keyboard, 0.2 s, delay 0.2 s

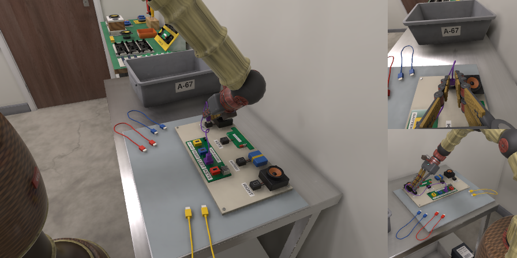R 53 435 681, -27 69 67, 93 0 37, 14. Camera 507, 0 59 81, 100 0 0

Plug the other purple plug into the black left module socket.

> a1 f5 s1 x14
